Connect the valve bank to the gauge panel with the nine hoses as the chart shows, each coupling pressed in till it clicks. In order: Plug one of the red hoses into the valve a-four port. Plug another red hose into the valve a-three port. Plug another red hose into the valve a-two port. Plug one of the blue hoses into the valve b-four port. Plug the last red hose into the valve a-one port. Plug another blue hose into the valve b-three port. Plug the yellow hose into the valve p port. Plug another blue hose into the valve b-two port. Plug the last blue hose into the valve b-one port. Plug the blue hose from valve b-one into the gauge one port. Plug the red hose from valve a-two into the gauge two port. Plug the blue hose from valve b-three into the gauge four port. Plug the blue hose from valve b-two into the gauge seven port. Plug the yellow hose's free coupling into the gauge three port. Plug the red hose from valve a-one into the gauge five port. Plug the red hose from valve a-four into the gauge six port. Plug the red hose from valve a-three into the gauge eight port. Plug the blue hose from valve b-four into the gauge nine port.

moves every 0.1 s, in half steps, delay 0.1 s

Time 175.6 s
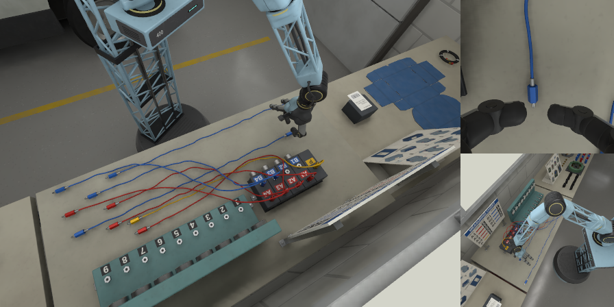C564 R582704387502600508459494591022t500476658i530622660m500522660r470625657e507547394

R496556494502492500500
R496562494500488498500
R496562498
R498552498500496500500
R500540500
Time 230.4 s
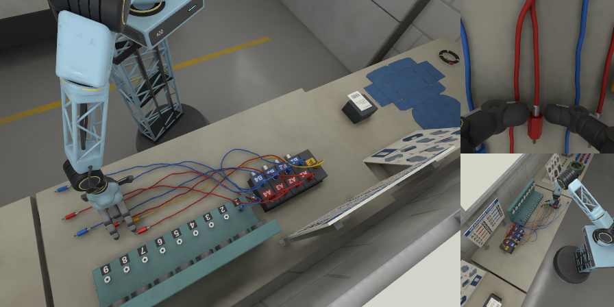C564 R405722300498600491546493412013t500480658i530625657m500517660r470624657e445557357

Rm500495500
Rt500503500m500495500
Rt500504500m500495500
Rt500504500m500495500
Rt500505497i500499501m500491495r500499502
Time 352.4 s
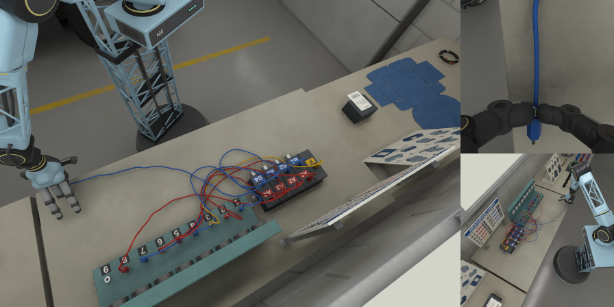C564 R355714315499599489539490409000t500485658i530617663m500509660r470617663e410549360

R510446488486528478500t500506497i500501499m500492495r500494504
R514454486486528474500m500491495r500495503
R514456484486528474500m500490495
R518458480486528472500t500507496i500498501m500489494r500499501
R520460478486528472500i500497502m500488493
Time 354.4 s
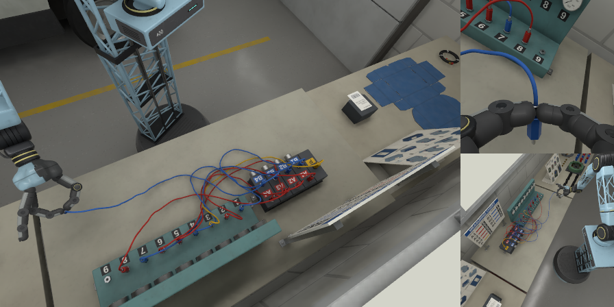C564 R384682282547551428432469433000t500486659i530607669m500509661r470607669e377543374

R544496450484520466500i500498501m500477484r500498501
R546500448484520466500t500515490m500477483
R546498446484520464500
R548500446484518466500t500516489i500498501m500476482r500498501
R548504446482518466500
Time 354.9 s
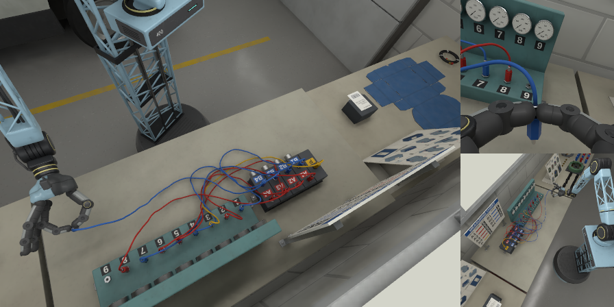C564 R395680268545528415415485449000t500486659i530605671m500509661r470606670e373555369

R545506442480518468500t500517489i500498502m500474481r500498502
R545510438480518468500
R549514424482512476500t500518488i500498501m500473479r500498502
R553520414484506484500
R551526412t500518487i500498501m500472478r500498501
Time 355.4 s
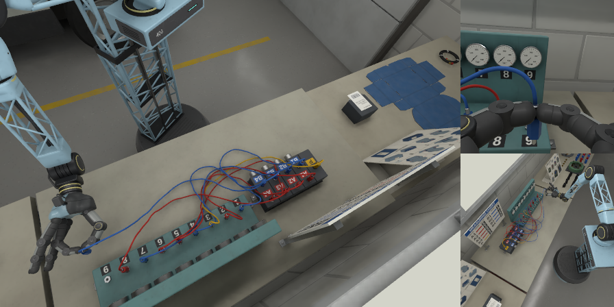C564 R406682251538504408408500462000t500486659i530602673m500509661r470603673e374576361

R543532422496502498500
R532532444t500519487i500498501m500471477
R520534466t500519486m500470476r500498500
R510528484
R504520494t500520486i500498501m500469475r500497501
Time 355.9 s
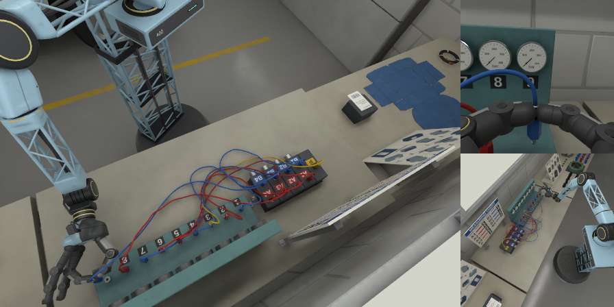C564 R414689236538500407407501462000t500486659i530600674m500509661r470600674e380589356

R502510500t500518487i500496502m500472478r500496502
Rt500515490i500492504m500476483r500493503
Rt500512492i500492504m500481487r500493503
Rt500511493i500496502m500482488r500496502
Rr500499501
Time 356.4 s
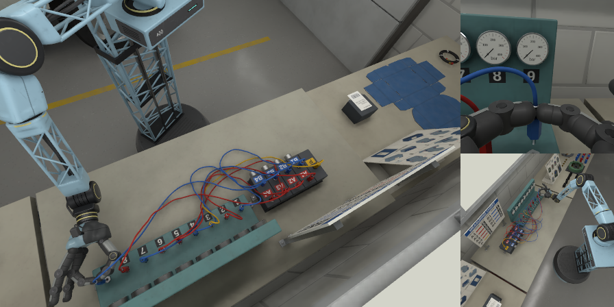C564 R414691236537500407407500463000t500486659i530592677m500509661r470593677e380590356

R500502502i500502499r500501500
R498508504
R498514506
R498516504502500500500
R500516502
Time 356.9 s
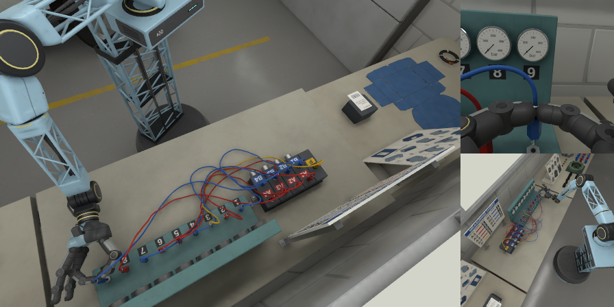C564 R414693236537501407407501463000t500486659i530594677m500509661r470593677e380591356

R502516500
R502516500
R500516500
R500510500
R500508502t500513491i500501499m500479485r500501499
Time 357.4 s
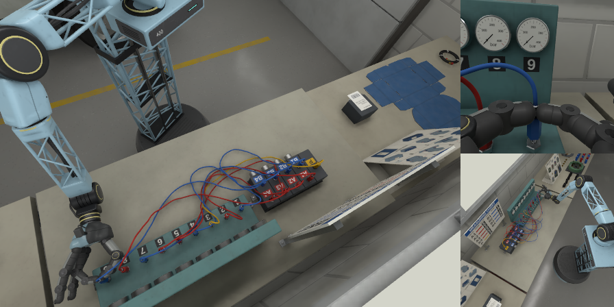C564 R414696236537501407407501463000t500486659i530594677m500509661r470593677e380594355

Rt500515490m500476482
Rt500517488m500473479
Rt500519486m500470476r500501500
R500506500t500522483m500466471
R500512500
R502520500t500523483
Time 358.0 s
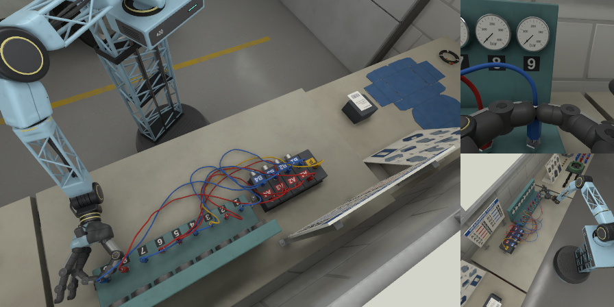C564 R414697236537501407407501463000t500486659i530595676m500509661r470595676e380595355

R502522500
R502526502
hold
hold
hold
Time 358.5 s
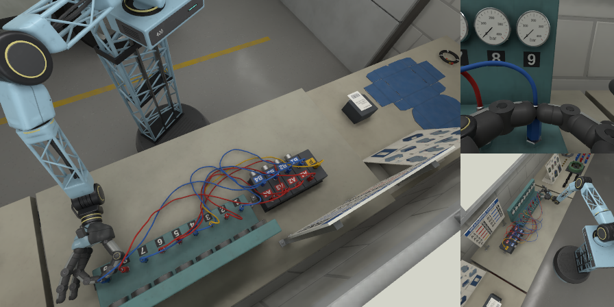C564 R414699236537501407407501463000t500486659i530595676m500509661r470595676e380597355

hold
hold
R500508500
R500502500
R500498500
R500496500
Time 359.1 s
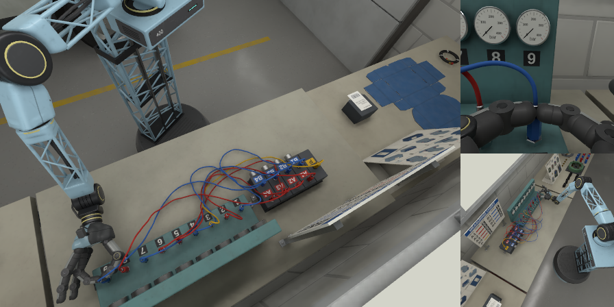C564 R414699236537501407407501463000t500486659i530595676m500509661r470595676e380597355

Rt500522484i500499501m500467473r500499500
Rt500519487i500498501m500471478r500498501
Rt500520485m500469476
Rt500522484i500499500m500467473r500500501
Rt500523483i500501500m500466471r500501500
Rt500512492i500501500m500480487
Rt500499500m500499500r500499500
Ri500499500m500501500
Rt500499500
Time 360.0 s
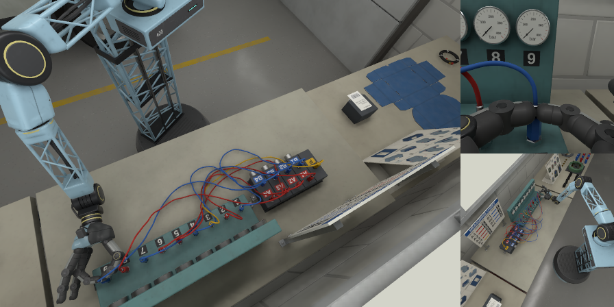C564 R414699236537501407407501463000t500485659i530594677m500509661r470593677e380596355

Rt500499500m500502500
Rt500498500m500502500
Rt500494500i500502499m500505500r500502499
Rt500491500i500517492m500509500r500517491
Rt500490499i500520489m500511499r500521488
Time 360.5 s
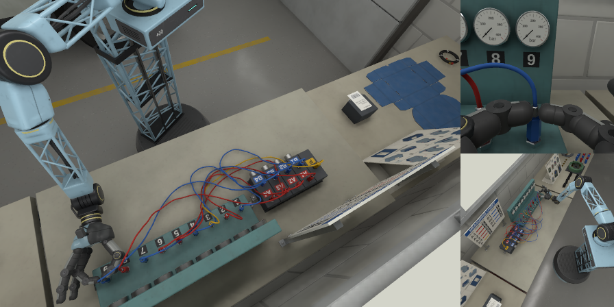C564 R414699236537501407407501463010t500481659i530597675m500514661r470597675e380596355

Rt500495499r500521487
Ri500516489r500516489
Ri500512491m500501500r500512491
R496500510t500501500i500510492
R488498526r500504497
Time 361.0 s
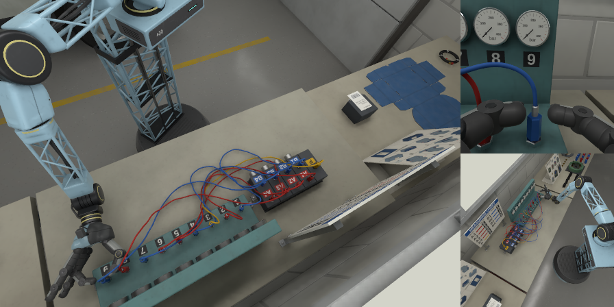C564 R414699236537501407407501463023t500476658i530620661m500522660r470622659e380596355

R472496548i500505496e466480516
R455490566
R437482577r500501499
R425468577
R423452571
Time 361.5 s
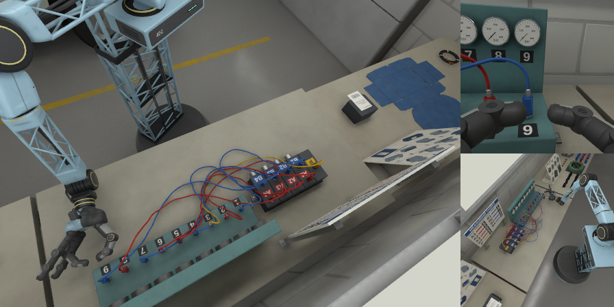C564 R402695252537502407407501463022t500476658i530625657m500521660r470623659e370588361

R427432563
R438414553
R452400544
R466392536
R476384528
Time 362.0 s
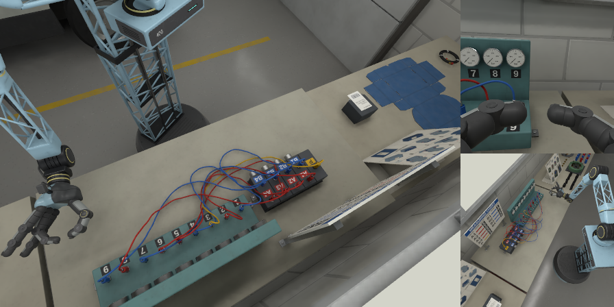C564 R388675265537502407407501463022t500476658i530625657m500521660r470623659e362565371

R482382522
R486380520
R490380516
R494378514
R496382510
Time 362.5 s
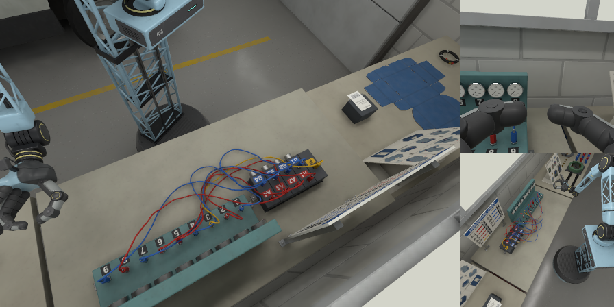C564 R385645270537502407407501463022t500476658i530625657m500521660r470623659e366539383

R496388510
R496402508
R496424506
R498448502
R500466500
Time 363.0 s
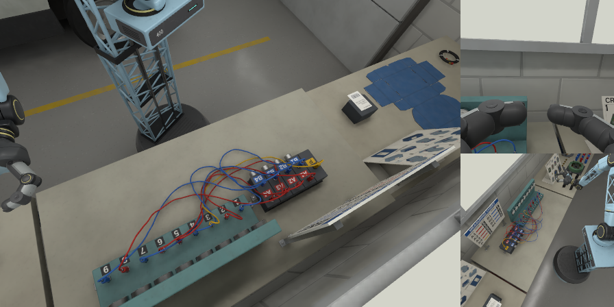C564 R384623272537502407407501463022t500476658i530625657m500521660r470623659e371523394

R500480500e498488512
R500490502
hold
hold
hold
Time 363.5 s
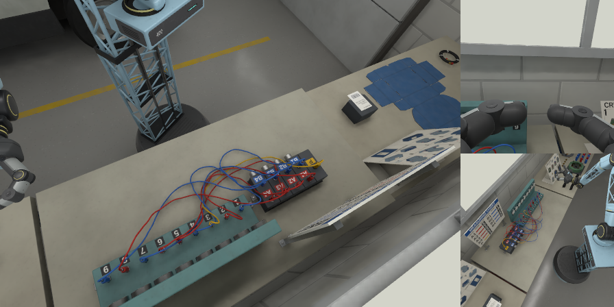C564 R384621272538502407407501462022t500476658i530625657m500521660r470623659e371521395

hold
hold
hold
hold
hold
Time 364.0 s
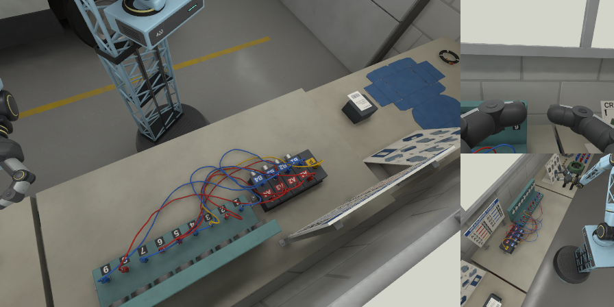C564 R384621272538501407407501462022t500476658i530625657m500521660r470623659e371521395

hold
hold
hold
hold
hold
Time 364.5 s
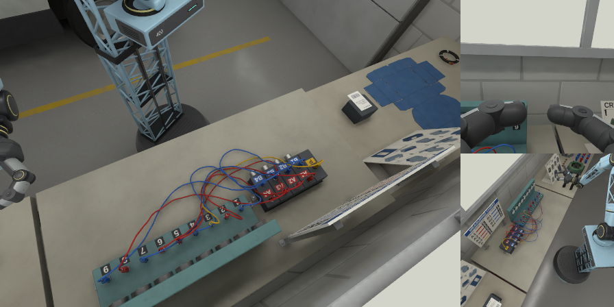C564 R384621272538501407407501462022t500476658i530625657m500521660r470623659e371521395

done
